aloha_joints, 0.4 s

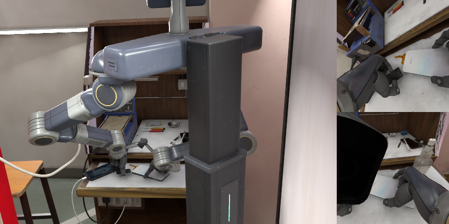R joints -4 -20 -47 91 -67 -77 147, 320 -61 766, 57 20 -80, 34 -94 0, 46, tips 17 5 125, 16 89 126, 6 44 70, -10 40 62, -21 39 56. L joints 33 60 -128 94 7 -43 80, 408 29 762, 1 -1 -100, -86 51 -1, 17, tips 17 -23 107, 17 -65 108, 7 -44 66, -10 -41 59, -22 -41 53. Torso joints 627. Camera -769 680 1524, 74 -58 -35, -63 -78 -5
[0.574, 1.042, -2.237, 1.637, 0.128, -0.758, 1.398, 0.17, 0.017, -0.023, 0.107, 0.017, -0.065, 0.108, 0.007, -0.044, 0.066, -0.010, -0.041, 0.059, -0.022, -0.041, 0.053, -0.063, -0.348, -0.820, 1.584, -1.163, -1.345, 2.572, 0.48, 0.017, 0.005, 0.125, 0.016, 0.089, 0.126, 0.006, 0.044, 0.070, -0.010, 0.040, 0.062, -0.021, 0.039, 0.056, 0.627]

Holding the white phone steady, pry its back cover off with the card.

[0.574, 1.038, -2.238, 1.634, 0.125, -0.757, 1.398, 0.14, 0.016, -0.024, 0.106, 0.018, -0.061, 0.106, 0.007, -0.044, 0.066, -0.010, -0.041, 0.059, -0.021, -0.040, 0.054, -0.062, -0.345, -0.823, 1.577, -1.159, -1.345, 2.575, 0.33, 0.016, 0.028, 0.123, 0.017, 0.066, 0.124, 0.006, 0.044, 0.066, -0.010, 0.040, 0.059, -0.021, 0.039, 0.053, 0.627]
